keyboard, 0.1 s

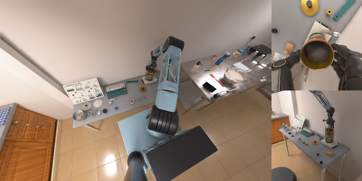R 227 972 939, 0 100 1, -71 -1 71, 100, tips 0 -61 178, 30 54 179, 0 62 178, -30 55 179. Camera 1201, 0 85 52, 100 0 0

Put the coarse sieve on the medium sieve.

> f5 x15
